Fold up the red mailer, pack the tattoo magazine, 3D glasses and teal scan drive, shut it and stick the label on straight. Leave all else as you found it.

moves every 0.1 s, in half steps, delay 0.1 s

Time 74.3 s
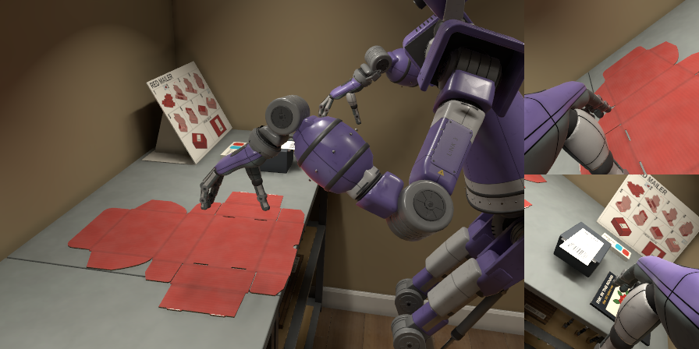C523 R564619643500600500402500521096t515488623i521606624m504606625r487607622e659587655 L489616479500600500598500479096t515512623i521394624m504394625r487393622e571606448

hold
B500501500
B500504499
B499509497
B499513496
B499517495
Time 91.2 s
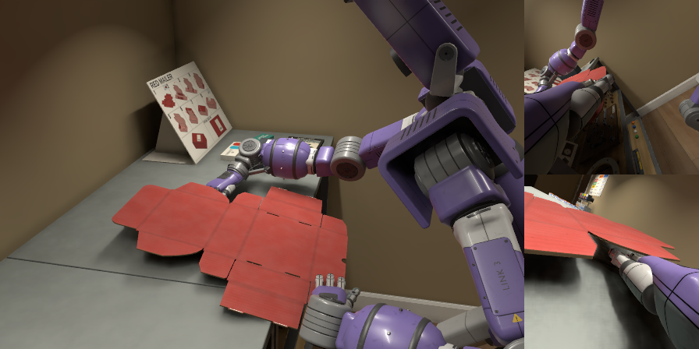C523 R471663552484591462434461435029t556604574i527644597m504653602r483645597e560623563 L537669448506593536486537408030t556396574i526356597m505347602r482355597e590628372

L500468500m500500499r500502502
L490452507500494500500r501500500
L477448517500486500500r501498498
L460462532500474500500
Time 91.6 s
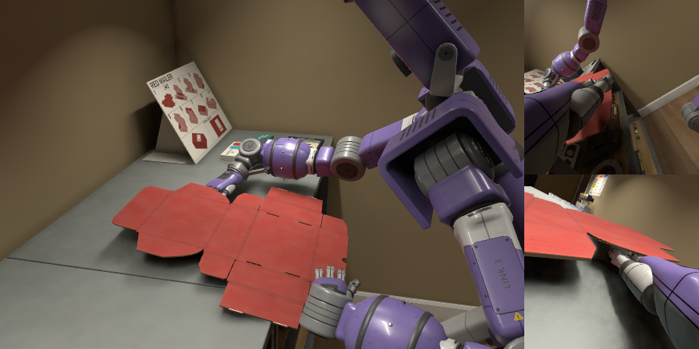C523 R471663552484591462434461435029t556604574i527644597m504653602r483645597e560623563 L535662449504593536489536407029t556396574i526356597m505347602r482357599e588626371

L444482541502466499500
L438492546503462501500
Ri499500500 L439494545501462502500e477536526
L439496545501462502500e476542533
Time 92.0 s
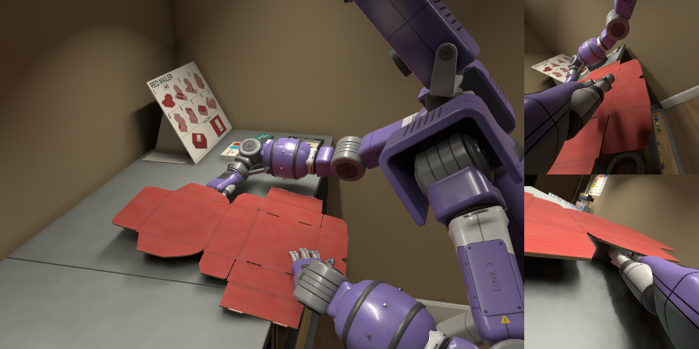C523 R471663552484591462434461435029t556604574i527644597m504653602r483645597e560623563 L523658458496593536513536408029t556396574i526356597m505347602r483355598e582632374

L443502544503466501500
L460518532503476501500
L481534515501488502500
L492542506501494502500
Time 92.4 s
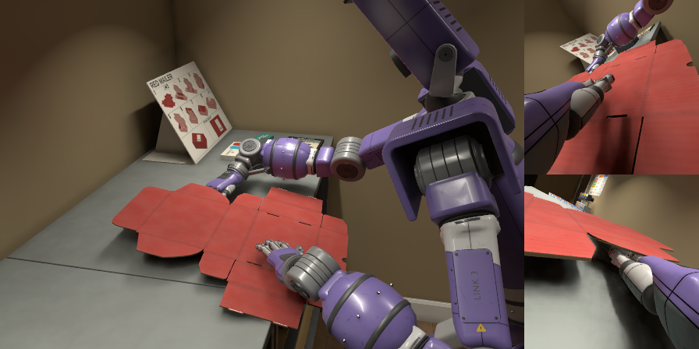C523 R471663552484591462434461435029t556604574i526644597m504653602r483645597e560624563 L513660465488593535531537413029t556396574i526356597m505347601r483355597e579639381

Ri501499500 L496538502
L500538500m500501502
L502536499m500501502
Ri500499501 L502528499i500502502
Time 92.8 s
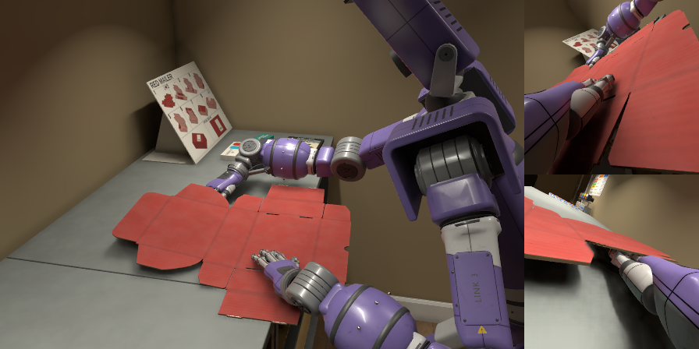C523 R471663552484591462434461435029t556604574i527642597m504653602r483645597e560624563 L512667466486592537532539414032t556396574i526354594m505344598r483353595e582640382

Li501504504m500504505r500503504
Li501504505
Lt500501502m500505507r500505506
R501494497497498499500 L502516499m499506507
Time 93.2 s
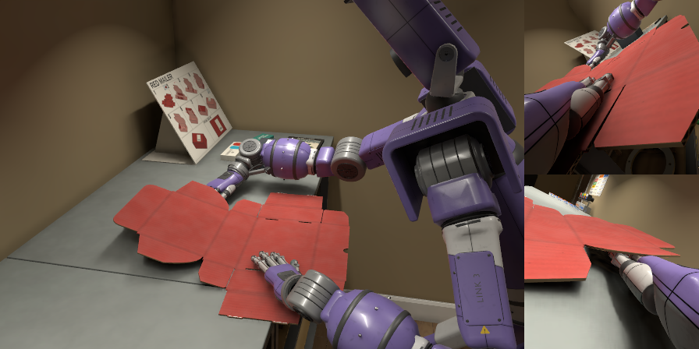C523 R471663552484591462434461435028t556604574i527641598m504653602r483645597e560624563 L512668466485591538532541415032t556395573i527353593m505343597r482352594e583640382

R514472483494488496500 L502522499i501506507m499507508r499506507
R525450464492478493500i500501500 L502526499t501502502m499507508
R533444456494470496500i500502498 L503526497i501507508r499506507
R537456455496466502500t503499499 Lt500502503m500508509
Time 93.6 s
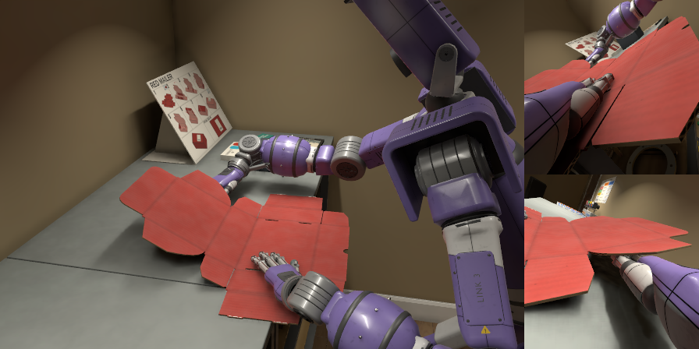C523 R475656547491590457440461430028t553605575i527642598m504653602r483645597e560623564 L512668466485591540532542415031t555395573i527354594m504344599r482353595e583640382

R538470458499464507500t504499499i500501499 Li500507508r499507507
R539482460502464510500t505499499 Li500508508m499508509
R539492465509466511500 L503526497i500508508m499509510r499507508
R541498470517470512500t507498499 Li500508509
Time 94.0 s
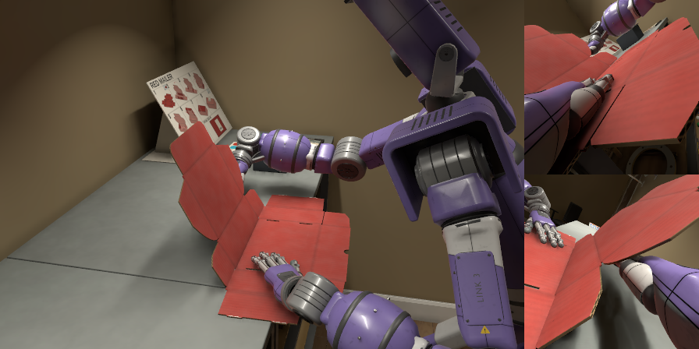C523 R483650539497590456462459417028t552605574i527644597m504653602r483645597e561625563 L512668466485590540532543415031t555396574i527355595m505345600r483354595e583640382

R546504477524478513500t506498499 Li500507508m499510510r499508508
R551510481527490512500 Li500508509r499508508
R562524481528498505500t507497500 Lm498510510r499508508
R566532481523504498500e567532522
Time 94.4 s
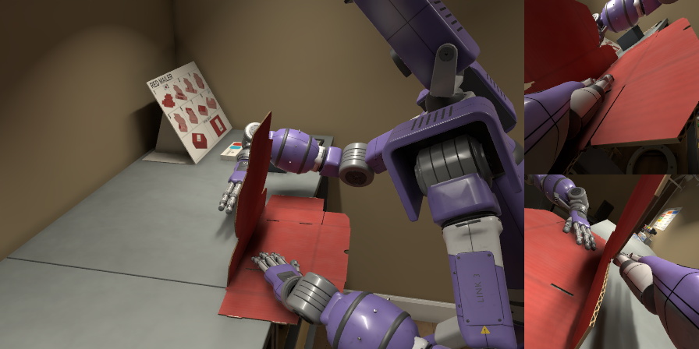C523 R494652535494596473476472407028t553606573i527644597m504653602r483645597e571632566 L512668467485590540531543415030t555396574i527356596m505345600r483354596e583640382

R553532487516506497500t506497501 Li500509509m498510511r499508509
R532526494508504498500
R516524497t509495502 Li500509509m499511511
R507518497504498500500t513494503 Li500509509
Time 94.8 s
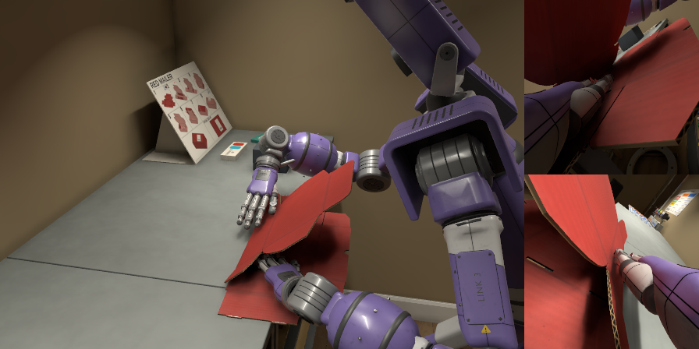C523 R503656533495598481471481406025t547608570i527644597m504653602r483645597e579635569 L512667467485590541531543415030t555396575i527356596m504346601r482355597e583639382

hold
Rt517492504 Li500509509
R496510502503498503500t516492505
R475490527494502507500t518491505
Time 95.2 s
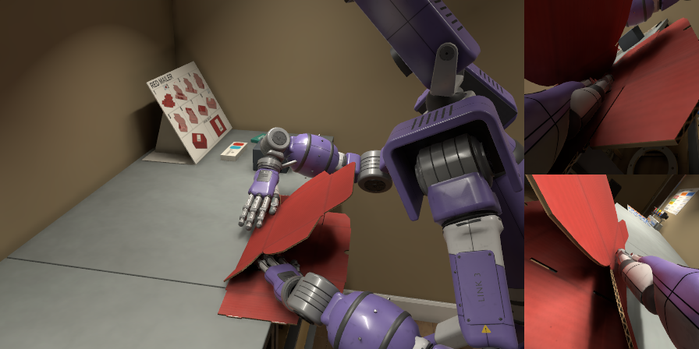C523 R504657533496598480470480407026t548608570i527644597m504653602r483645597e578635568 L512667467484590541531544416030t555396575i527356596m505346601r482355597e583640382

R452472559482508513500t516491506 Lm498511511
R442474586478514514500t513491506 Li500509510
R446490597481516511500t507494504 Lr499508507
R463500603486518508500
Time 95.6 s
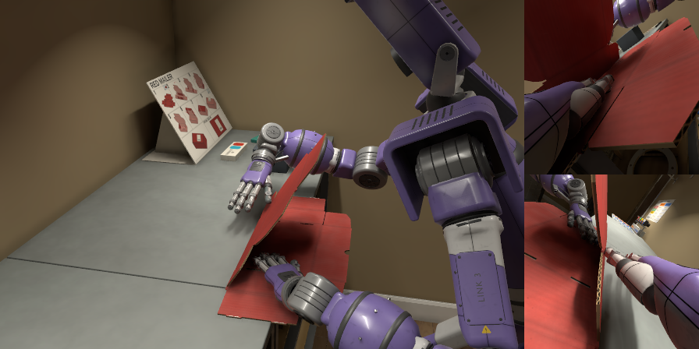C523 R494652546488594468465466413035t565598577i527644597m504653602r483645597e574630570 L512667467484590541531544416030t555396575i527356596m504346601r482355597e583640382

R481500608490520507500t501498501 L501522497t501501501r499508508
R512490602495520504500t499500500 L498492510487506495500m498512512r499509509
R533478592499518503500t496502500 L494460525485512496500e439508506
R527484554499510503500t494506496 L491450544479520497500t500500499i500509508r500504504e404510515
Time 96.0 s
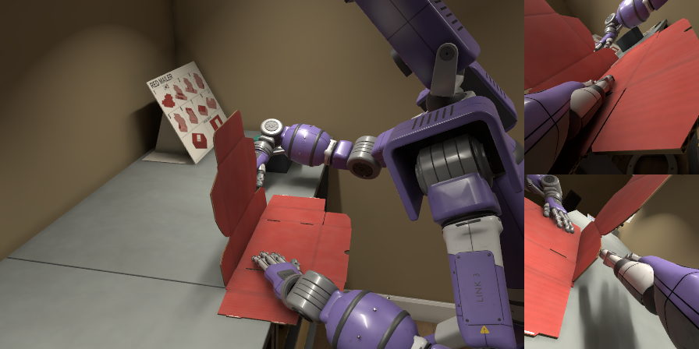C523 R492651565481591463456458420037t566596579i527644597m504653602r483645597e574626575 L511666467485590540530543415027t555397576i526359600m503350605r482359601e581640382

R511494519500504500500t494505497 L488450551473524495500t500499499i500500499m501501501r501496497e373504525
Rt493505498 L486454551472526495500i500495494m502493494r501493493e365496535
L488458550472526495500i500492493m502491492r501494494e369492551
Rt497502499 L488458551472526495500i500493493m501493492r500496496
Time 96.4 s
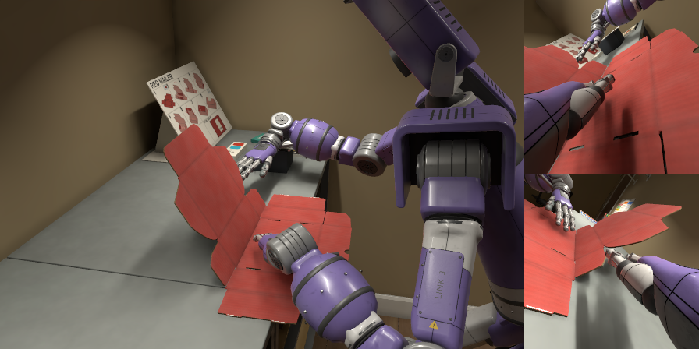C523 R495649572479591464453458423031t558602575i527644597m504653602r483645597e578626578 L509655478494597524514524404024t556396575i527362602m504352609r482358600e551640390

Rt498501499 L488458551474526496500m500496495
L488458551476526496500i500500499
L489462549476524496500t501501500i500501500
L493474532484516499500t501500500i500501500
